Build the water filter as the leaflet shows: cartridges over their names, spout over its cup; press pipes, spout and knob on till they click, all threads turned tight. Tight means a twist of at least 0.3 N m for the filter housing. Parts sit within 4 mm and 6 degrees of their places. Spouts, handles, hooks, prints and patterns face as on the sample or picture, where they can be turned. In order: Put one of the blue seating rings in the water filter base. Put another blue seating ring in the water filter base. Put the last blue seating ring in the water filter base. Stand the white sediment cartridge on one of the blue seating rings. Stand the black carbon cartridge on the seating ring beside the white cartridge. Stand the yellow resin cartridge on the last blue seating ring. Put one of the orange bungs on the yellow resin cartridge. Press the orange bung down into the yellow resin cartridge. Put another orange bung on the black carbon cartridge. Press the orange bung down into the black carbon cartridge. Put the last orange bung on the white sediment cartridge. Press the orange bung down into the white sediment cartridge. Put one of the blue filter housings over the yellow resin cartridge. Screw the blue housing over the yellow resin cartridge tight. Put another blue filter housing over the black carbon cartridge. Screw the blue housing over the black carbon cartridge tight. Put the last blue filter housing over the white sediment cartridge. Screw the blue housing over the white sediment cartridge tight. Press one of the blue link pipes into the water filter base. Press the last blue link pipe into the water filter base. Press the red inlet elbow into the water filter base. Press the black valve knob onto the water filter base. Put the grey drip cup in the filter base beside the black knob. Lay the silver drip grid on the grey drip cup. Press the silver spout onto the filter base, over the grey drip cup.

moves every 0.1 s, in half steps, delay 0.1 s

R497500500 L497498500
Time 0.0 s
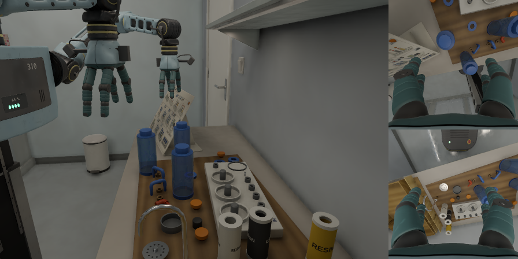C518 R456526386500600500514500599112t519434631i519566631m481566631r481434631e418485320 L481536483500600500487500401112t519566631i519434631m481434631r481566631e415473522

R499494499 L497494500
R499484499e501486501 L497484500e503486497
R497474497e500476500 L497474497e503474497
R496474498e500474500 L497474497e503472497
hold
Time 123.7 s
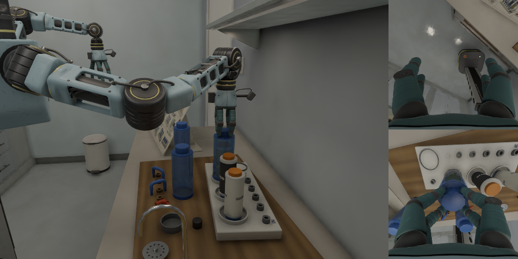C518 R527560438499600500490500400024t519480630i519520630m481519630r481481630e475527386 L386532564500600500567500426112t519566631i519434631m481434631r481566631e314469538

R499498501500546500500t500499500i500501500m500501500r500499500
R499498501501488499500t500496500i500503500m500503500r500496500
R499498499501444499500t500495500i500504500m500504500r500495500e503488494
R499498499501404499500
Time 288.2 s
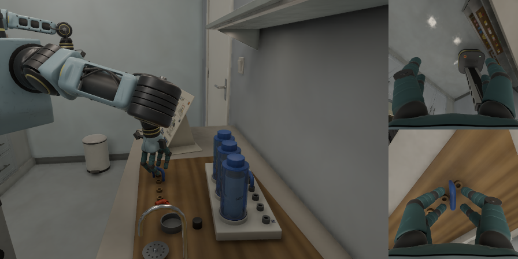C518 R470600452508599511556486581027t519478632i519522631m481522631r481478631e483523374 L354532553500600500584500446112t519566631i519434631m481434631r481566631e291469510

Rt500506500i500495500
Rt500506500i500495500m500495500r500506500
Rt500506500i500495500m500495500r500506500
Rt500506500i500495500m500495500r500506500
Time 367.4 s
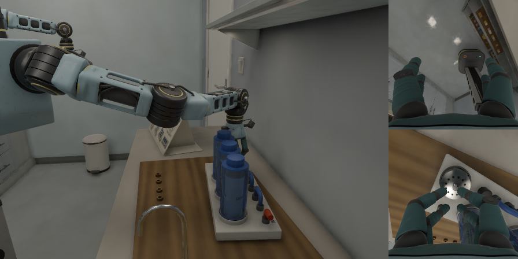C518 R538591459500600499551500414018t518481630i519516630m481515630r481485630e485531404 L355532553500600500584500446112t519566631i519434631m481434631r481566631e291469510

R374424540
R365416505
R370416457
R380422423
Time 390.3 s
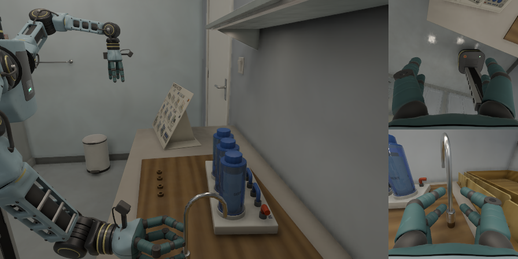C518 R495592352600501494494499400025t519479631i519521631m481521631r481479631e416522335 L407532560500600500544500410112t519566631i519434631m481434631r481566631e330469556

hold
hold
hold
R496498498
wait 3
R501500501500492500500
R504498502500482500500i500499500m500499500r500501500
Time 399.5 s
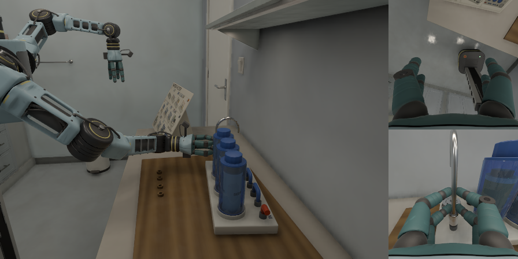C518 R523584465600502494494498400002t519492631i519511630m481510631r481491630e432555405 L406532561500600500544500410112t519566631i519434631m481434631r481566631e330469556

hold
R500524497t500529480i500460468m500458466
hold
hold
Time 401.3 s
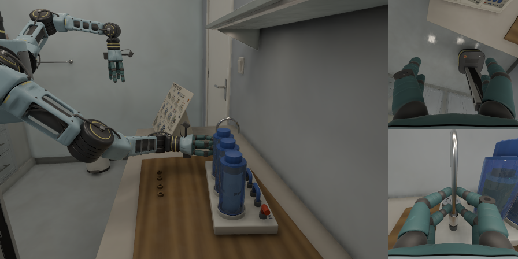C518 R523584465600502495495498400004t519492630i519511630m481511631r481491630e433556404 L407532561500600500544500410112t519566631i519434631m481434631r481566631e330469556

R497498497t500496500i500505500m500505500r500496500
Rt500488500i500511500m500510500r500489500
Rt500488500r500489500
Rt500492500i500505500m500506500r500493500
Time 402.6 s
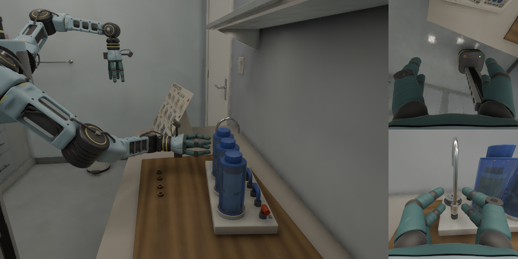C518 R513584466600502497497498400032t519476631i519524631m481524631r481476631e431558400 L406532561500600500544500410112t519566631i519434631m481434631r481566631e330469556

R447496579500434527500m500502500e532468443
R451496592500426530500t500497500i500502500m500503500r500497500e551442450
R454496594500422533500t500498500e565420461
R454498594499422534500t500498500i500502500m500502500r500498500e567408476
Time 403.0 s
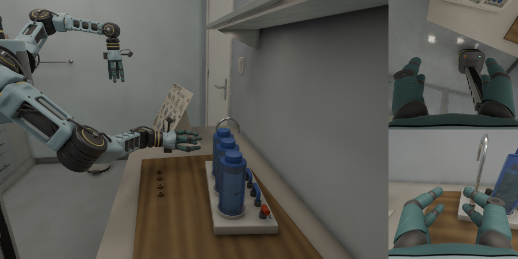C518 R504583478595514526526500404036t519474631i519526631m481526631r481474631e434555392 L406532561500600500544500410112t519566631i519434631m481434631r481566631e330469556

R457498592500420535500e566400488
R460498589500420535500t500499500i500502500m500502500e559396505
R461498585500420535500t500499500m500501500r500499500e551396523
R464496582500422535500t500499500m500502500r500498500e540408540
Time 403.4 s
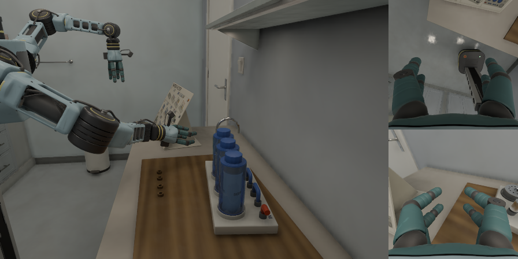C518 R496584495572529563563508423040t519472631i519528631m481528631r481472631e444541390 L406532561500600500544500410112t519566631i519434631m481434631r481566631e330469556

R464494582499422534500t500499500i500501500m500501500e525432553
R467494579497422535500t500499500i500501500m500501500e509468565
R469496575497426532500e494502579
R472500564496434528500i500501500e482518590
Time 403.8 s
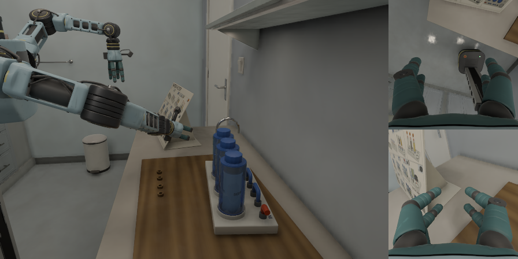C518 R490584510534538586587522455042t519471631i519529631m481529631r481470631e448530396 L406532560500600500544500410112t519566631i519434631m481434631r481566631e330469556

R479500542498454521500e482520574
hold
hold
hold
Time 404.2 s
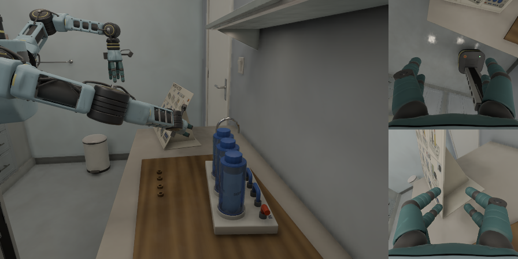C518 R486584518503542591593533482043t519471631i519530631m481529631r481470631e446532408 L407533561500600500544500410112t519566631i519434631m481434631r481566631e330469556

R497498497
hold
hold
hold
R499498499
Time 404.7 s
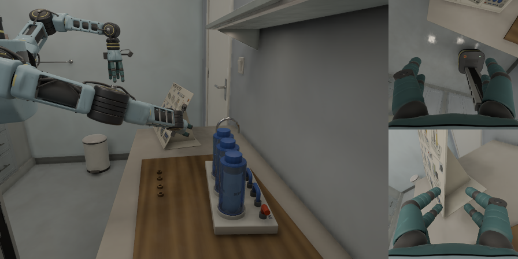C518 R485584519502542591592534483043t519471631i519530631m481529631r481470631e446532408 L406532561500600500544500410112t519566631i519434631m481434631r481566631e330469556

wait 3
R492498515t500503499i500496499m500496499r500504499
R485498533t500507498i500490498m500490498r500510498
R480496549t500501500i500498500m500498500r500502500
R478496556t500505500i500493499m500493499r500507499
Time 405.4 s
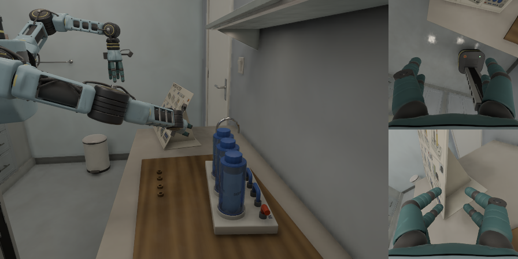C518 R485584521502542591592534483037t519473630i519527630m481527631r481473630e446532410 L406532560500600500544500410112t519566631i519434631m481434631r481566631e330469556

R478496556t500503501i500498501m500498501r500502501
R480496552t500503500i500496500m500495500r500505500
R483498535t500507498i500488497m500488497r500512497
Rt500503499i500497499m500496499r500503499
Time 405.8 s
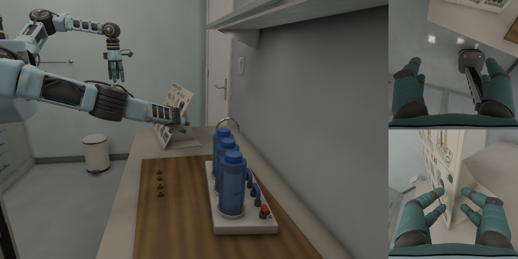C518 R482584530501542591592534483028t519477631i519522631m481522631r481478631e442533419 L406533561500600500544500410112t519566631i519434631m481434631r481566631e330469556

R496498504t500500501i500502501m500503501r500498501
Rt500502502i500500502m500499502r500500502
hold
Rt500505500
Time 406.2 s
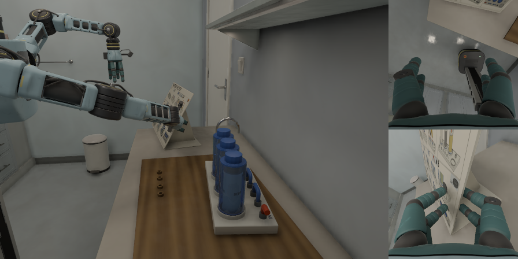C518 R481584533502542591592534483023t519480631i519519630m481519631r481481630e441533422 L406532561500600500544500410112t519566631i519434631m481434631r481566631e330469556

Rt500506500i500496500m500495500r500504500
Rt500506500i500495500m500495500r500505500
Rt500506500m500495500
Rt500506500i500495500m500495500r500505500
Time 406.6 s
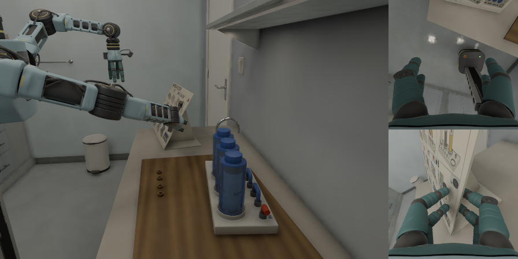C518 R481584533502542591592534482012t519486631i519515631m481513631r481485631e441533422 L406532561500600500544500410112t519566631i519434631m481434631r481566631e330469556

Rt500501500i500495500m500495500r500505500
Ri500495500m500495500r500505500
Ri500495500m500499500r500505500
Rt500502499i500499500m500498499r500501500
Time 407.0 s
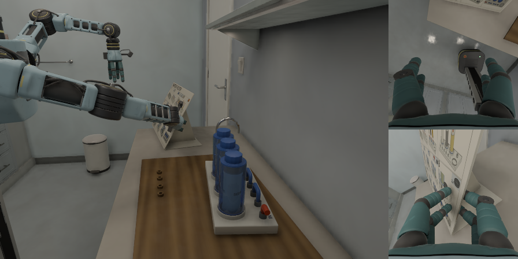C518 R481584533502542591592534482004t519489632i519509631m481509632r481490631e441533422 L406532561500600500544500410112t519566631i519434631m481434631r481566631e330469556

Rt500507497i500493497m500491496r500508496
Rt500511495i500486492m500484492r500515492
Rt500513494i500481489m500479489r500520489
Ri500482490
Rr500518491
hold
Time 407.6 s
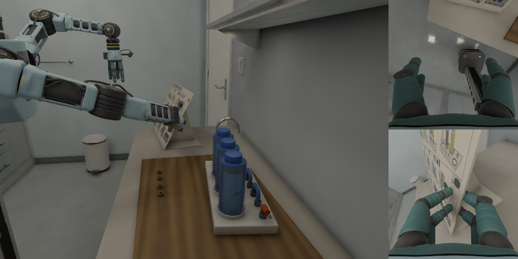C518 R481584533501542591592534483000t519493630i519508630m481507631r481492630e441533422 L406532561500600500544500410112t519566631i519434631m481434631r481566631e330469556

hold
hold
R499498484
R501498472500498500500
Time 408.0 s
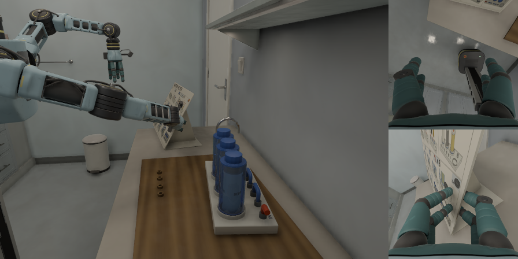C518 R481584533501542591592534483000t519493630i519508630m481507631r481492630e441533422 L406532561500600500544500410112t519566631i519434631m481434631r481566631e330469556

R502498460
R502498455
R502498455500498500500
R502498455
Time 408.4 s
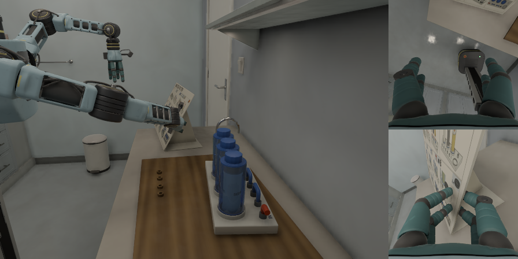C518 R481584527501542591593534483000t519493630i519508630m481507631r481492631e443533416 L406532561500600500544500410112t519566631i519434631m481434631r481566631e330469556

R500498456500496500500
R500498456
R500498456499496499500
R500498459
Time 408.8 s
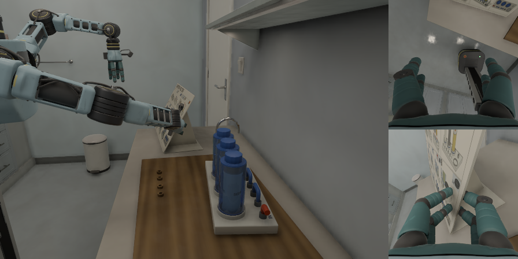C518 R482584521499542591593534485000t519493630i519508630m481506631r481492631e446533409 L406533561500600500544500410112t519566631i519434631m481434631r481566631e330469556

R500498470
R499498482
hold
hold
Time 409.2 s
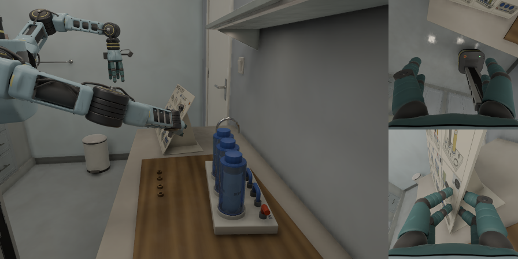C518 R482584516499542591593534485000t519493630i519508630m481506631r481491631e447532404 L406532560500600500544500410112t519566631i519434631m481434631r481566631e330469556

hold
Rt500507497i500486493m500485492r500514493
Rt500502499i500495498m500495498r500505498
Rt500499500i500501500m500501500r500499500
Rt500497500i500503500m500503500r500497500
R499498499t500495500i500505500m500505500r500495500
Rt500489501i500510500m500512500r500490500
Rr500492500
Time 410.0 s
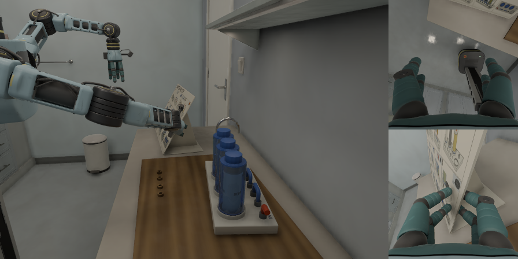C518 R482584516499542591593534485004t519490630i519511631m481509631r481489631e447532404 L406532561500600500544500410112t519566631i519434631m481434631r481566631e330469556

Rt500494501i500506500m500507500
Rr500498500
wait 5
R499498493t500498500i500502500m500502500r500498500
R504498475
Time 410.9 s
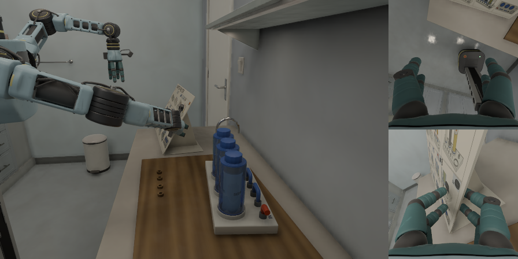C518 R482584516499543590593534485022t519481631i519519631m481519631r481481631e447532404 L406532561500600500544500410112t519566631i519434631m481434631r481566631e330469556

R510498452t500497500i500503500m500503500r500497500
R514496430
R512492418t500498500i500502500m500503500r500498500
R501480412e507480420
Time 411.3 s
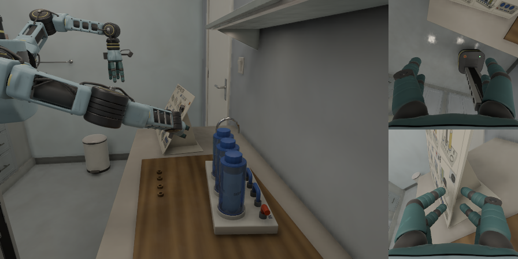C518 R483584511499543590593533485027t519478631i519521631m481521631r481478631e448532399 L406533561500600500544500410112t519566631i519434631m481434631r481566631e330469556

R484468412e506468410
R467450411i500501500e502454400
R450440410e496446395
R441432410e488442396
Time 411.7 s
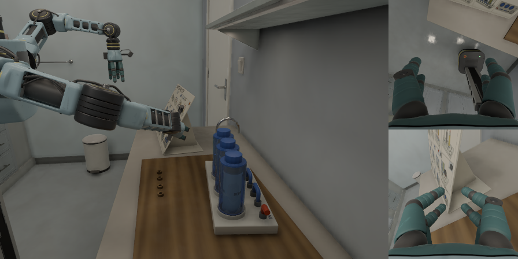C518 R482580497499543590593533485029t519477631i519523631m481523631r481477631e449528384 L407533560500600500544500410112t519566631i519434631m481434631r481566631e330469556

R440430411501498501500e480440399
R444436421
R453446435
R468464459
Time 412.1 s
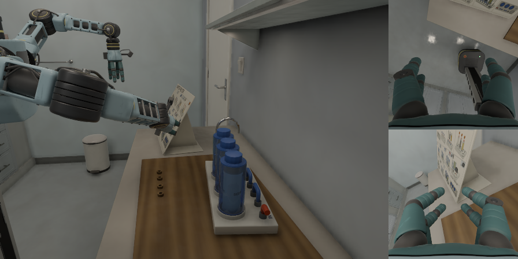C518 R473569483499542591593533485030t519477631i519523631m481523631r481477631e446518368 L406532560500600500544500410112t519566631i519434631m481434631r481566631e330469556

R482480478
hold
hold
hold
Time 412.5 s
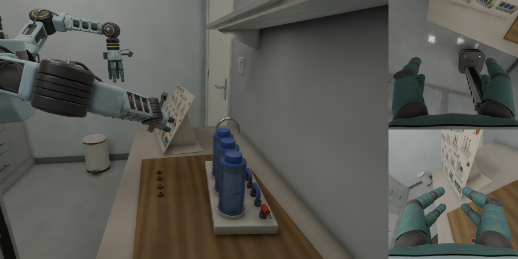C518 R470565478499542591593534486030t519477631i519523631m481523631r481477631e444514362 L406532560500600500544500410112t519566631i519434631m481434631r481566631e330469556

hold
hold
hold
hold
